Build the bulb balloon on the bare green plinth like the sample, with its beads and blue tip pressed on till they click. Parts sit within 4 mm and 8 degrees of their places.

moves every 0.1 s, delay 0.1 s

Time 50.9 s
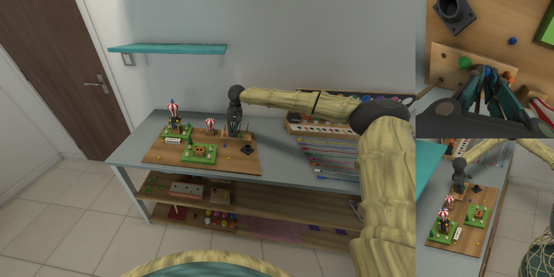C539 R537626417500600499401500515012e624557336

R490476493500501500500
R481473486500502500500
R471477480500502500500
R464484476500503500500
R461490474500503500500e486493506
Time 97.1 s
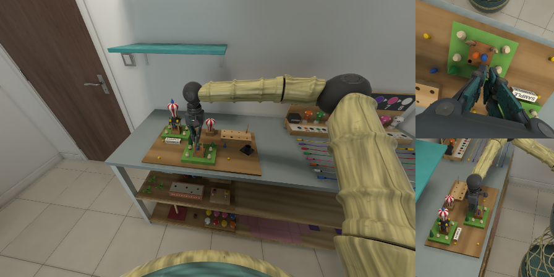C539 R486615388500600499401500515011e597543346

hold
R499498500
R499491500
R501482500
R509472504
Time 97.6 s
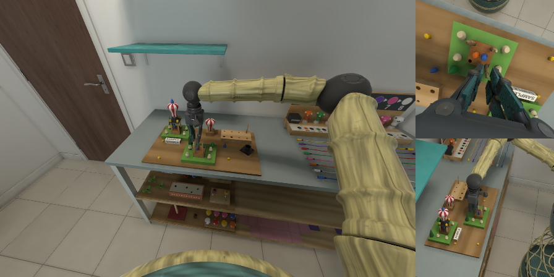C539 R486613388500600499401500515017e597542345

R519469509
R531477516
R541488521500500500505
R545494524
R546495524
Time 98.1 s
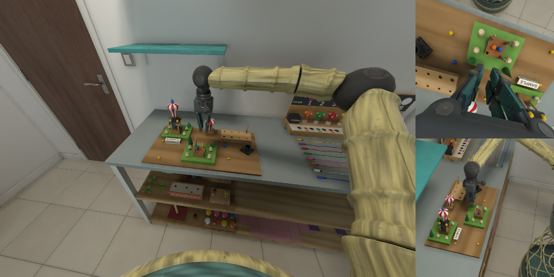C539 R499601395500600499401500515017e606538340

R545496523
R545497523
R546498524500500499500
R545499524
R545500524
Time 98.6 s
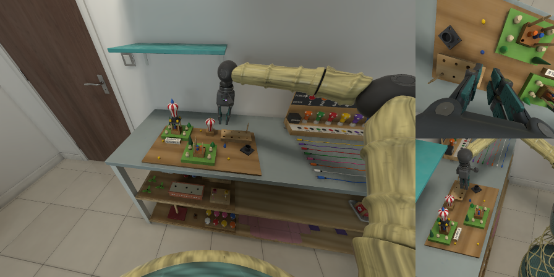C539 R524599408499600499401500515022e619541334

R545501523e517510493
R545503523
R545505523
R541508522
R536511519
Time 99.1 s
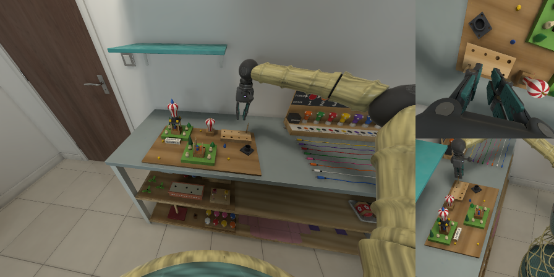C539 R550600420500600499401500515022e628546330

R524515513
R513515507
R504510503
R500504500
hold
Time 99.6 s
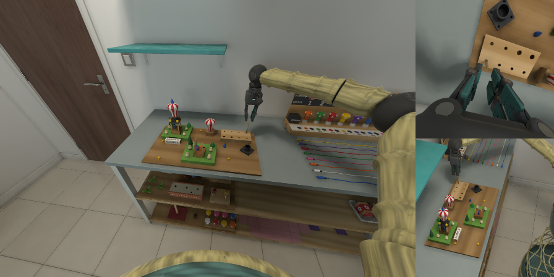C539 R562607427500600499401500515022e631550330

hold
R500501500
R499504500
R499509500
R499514499
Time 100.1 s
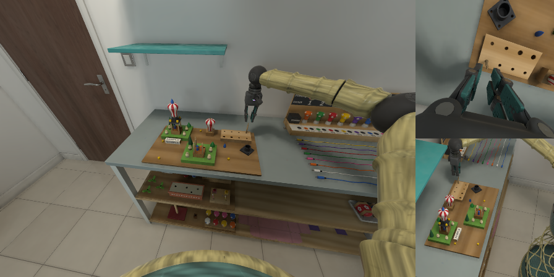C539 R562608427500600499401500515022e631550330

R499517499
R499517500
R500516500
R500512500
R500507500
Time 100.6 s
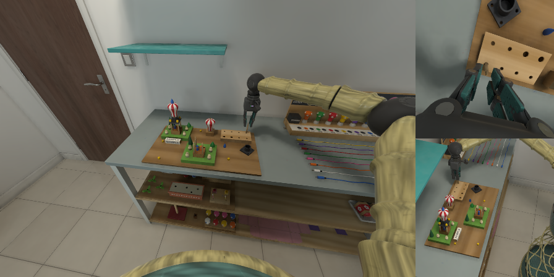C539 R561617427500600499401500515022e632554330

R499503500
hold
R499500499500500500478
hold
hold
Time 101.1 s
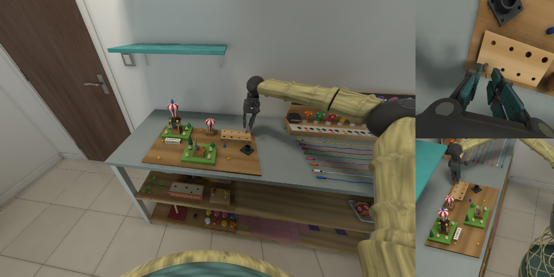C539 R561619427500600499401500515021e632555330

R500499500
R500498500
R500490500
R498481499
R489474493
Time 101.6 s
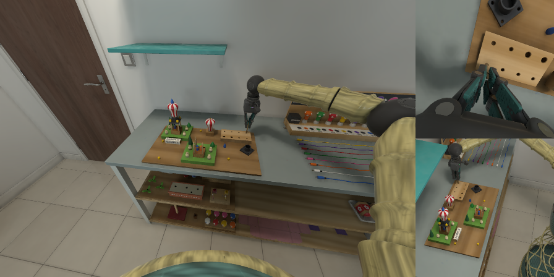C539 R561618427500600499401500515007e632554330

R478471487
R467475480
R459484475e491490503
R456490473e490494505
R456493473
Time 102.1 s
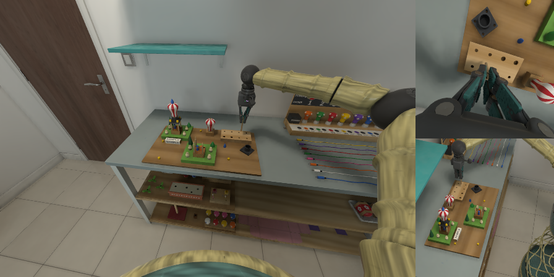C539 R548605419500600500401500515007e629547330

R457494473
R455495472
R455496473
R456497473
R456499473
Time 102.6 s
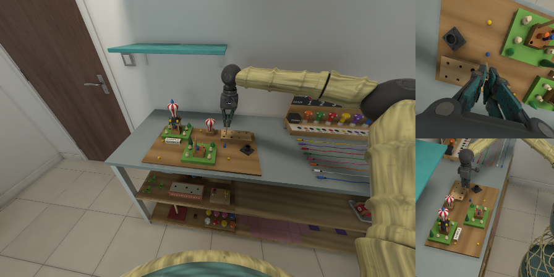C539 R524602404500600499401500515007e621542334

R456500473
R458502474
R462504476
R472508483
R483510490
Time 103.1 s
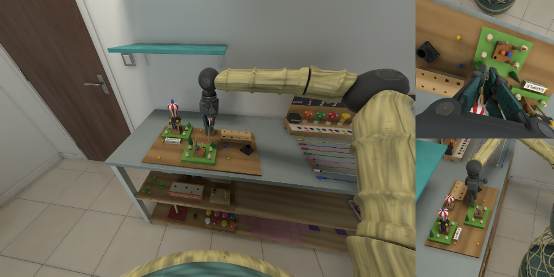C539 R501603390501600499401501515007e609538339

R492508495
R498504498
hold
hold
hold
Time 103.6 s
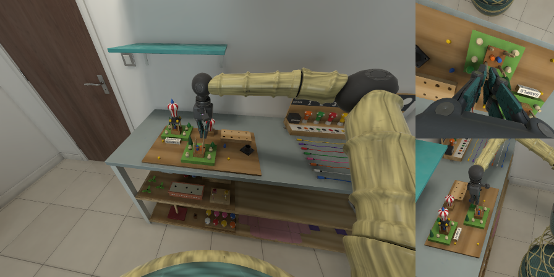C539 R496606387500600499401500515007e606539340

R500500500
hold
R501501500
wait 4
R500503499
R500505499
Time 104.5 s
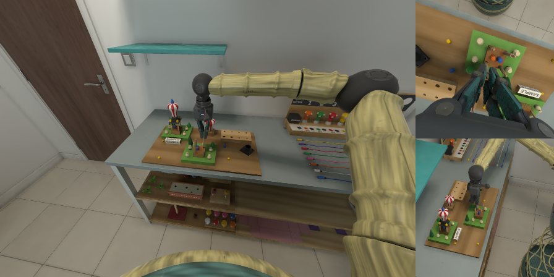C539 R497606387500600499401500515007e606539340

R500505499
R500504500
R500504500
R500505500
R500506500
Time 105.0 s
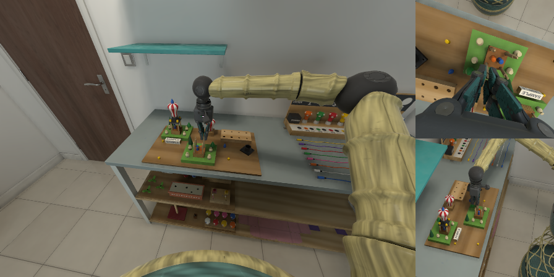C539 R497609387500600499401500515007e607540341

R500505500
R500505499
R500505499
R500505500
R500505500
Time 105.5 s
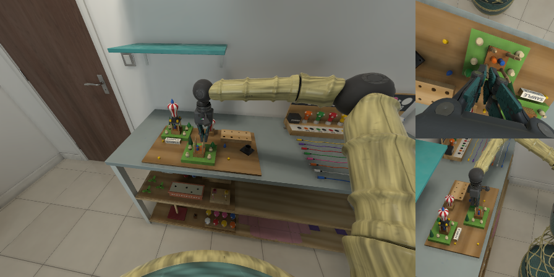C539 R497612387500600499401500515007e607542341

R500505500
R500505499
R500505499e501507502
Re500506502
R500503500
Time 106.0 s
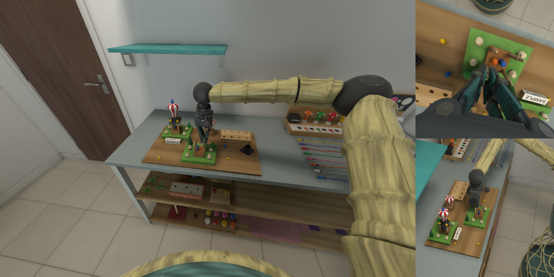C539 R497614387500600499401500515007e607544342

hold
hold
R500500500
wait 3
R500500500500500500510
hold
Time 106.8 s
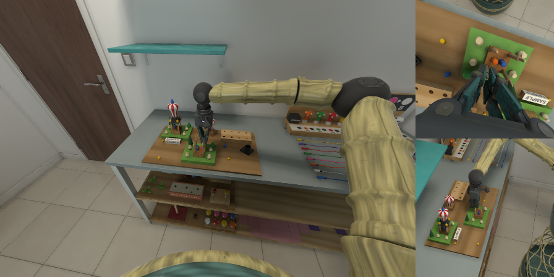C539 R497615387500600499401500515007e607544342

hold
hold
R499496499
R499488499
R503479500
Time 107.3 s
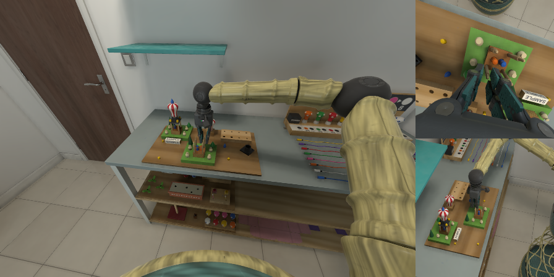C539 R497614386500600499401500515017e607544342

R513472501500502500500
R526473501500504500500
R540484502500505500500
R549497502500506500529
R552504503500507500500
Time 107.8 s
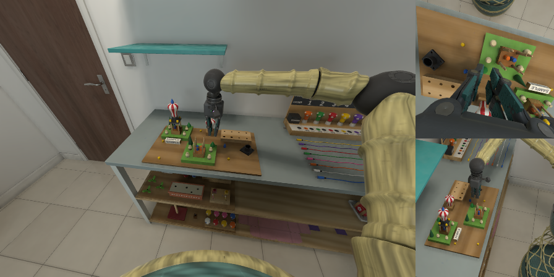C539 R510603387500600499402500521017e616539336

R551507503500507499500
R551510502500506499500e535512479
R550512502500506500500
R550516503500506500500
R546520502500506499500
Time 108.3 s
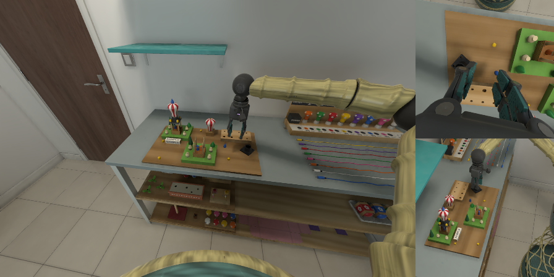C539 R539608388499600500406499533046e636544323

R540525502499505499500
R530527502500504499500
R517526501500503500500
R507520500
R501511500
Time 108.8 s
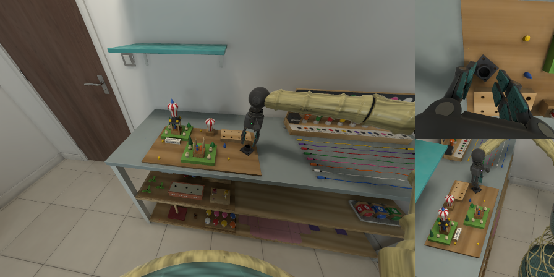C539 R555622389499600499408500540046e648551315

R499504500
hold
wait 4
R499499499
hold
R499500500
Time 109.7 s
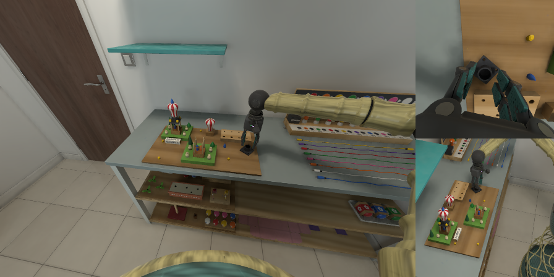C539 R555623389500600499408500540046e648553315

hold
hold
R499504500
R499509500e500507502
R499511500
R500510500
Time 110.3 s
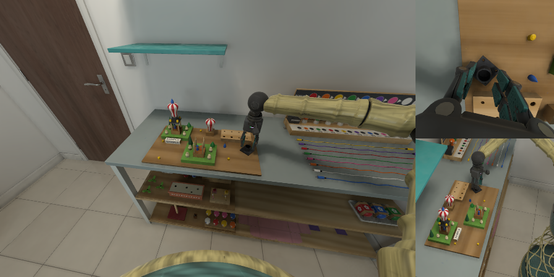C539 R555626389500600499408500540046e648554315

R500508499
R499506499
R499503500
hold
R500500500500500500460
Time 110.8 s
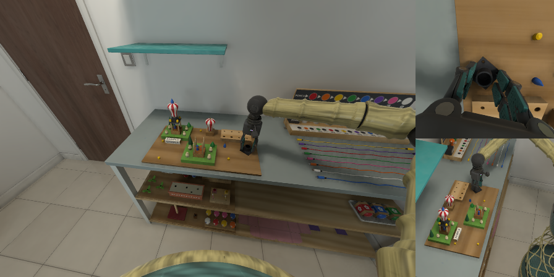C539 R555629389500600499408500540046e648555316

R500499500500500500460
R499499500500500500460
hold
R499499499
R499492499
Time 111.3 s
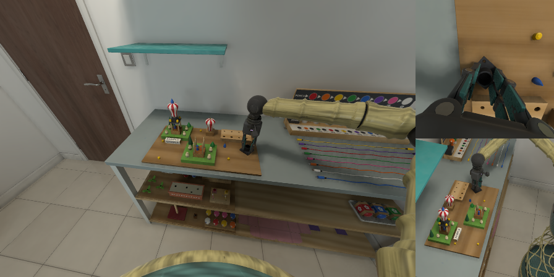C539 R555629389500600499408500540030e648555316

R498483499500501500500
R488472498500505500500
R477465496500509499500
R466466495500512499500
R460470494500515500500e477481515
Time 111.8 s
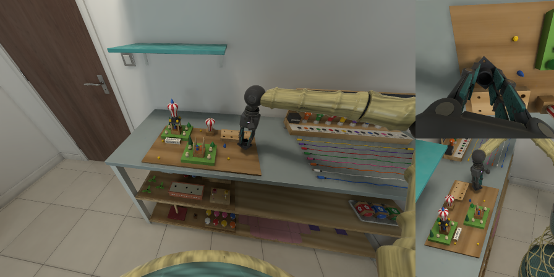C539 R548616388500600499413500549030e645550317

R458475493500517500500e475483516
R457478493500517500500e473482516
R455480492500517500500
R455482492500517500500
R456484493500517501500
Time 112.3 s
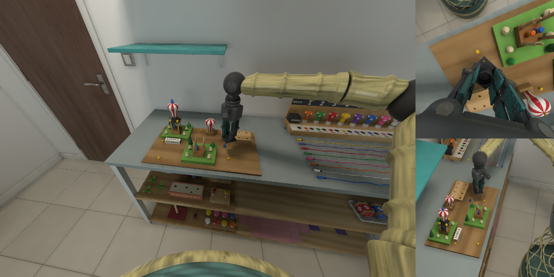C539 R525604384501600499432501574030e630539326

R456486493500518501500
R457487493500518500500
R456489492500517500500
R458492493500516500500
R463495494500515501500
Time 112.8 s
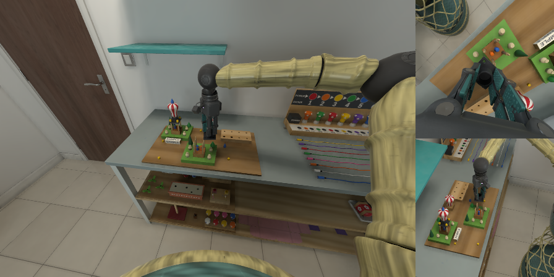C539 R501597380501600499460501592030e612528333

R472501495501511501500e479497508
R482507496500507500500
R492507499
R498503500
R500501499501500501500
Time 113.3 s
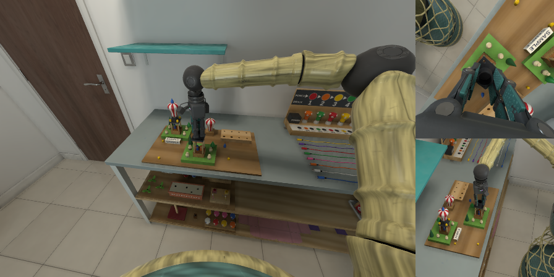C539 R490598379500600499475502597030e601526337

hold
R500500500500500500500
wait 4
R500500500
hold
hold
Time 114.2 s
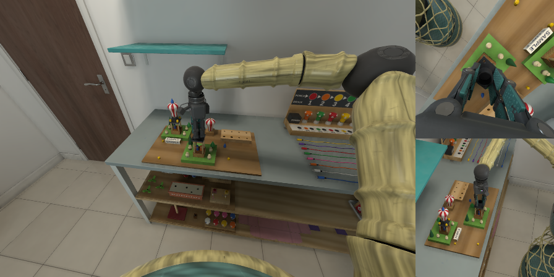C539 R490599379500600499475501597030e601526337

R500501500500499500500
R500503499500497500500
R500505499500497500500
R500505500
R500505500
R500506500
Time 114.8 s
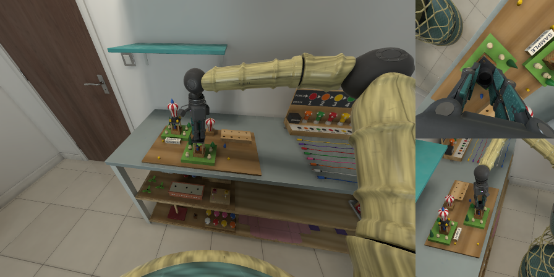C539 R490600379500600499472501596030e601527337

R500506499
R500506499
R500505500
R499505500
R499504500
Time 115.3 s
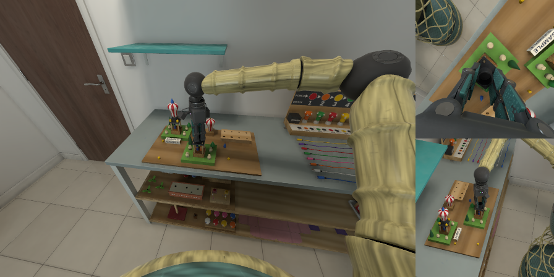C539 R490604379500600499472501596030e601529338

hold
hold
R500501500500500500510
hold
hold
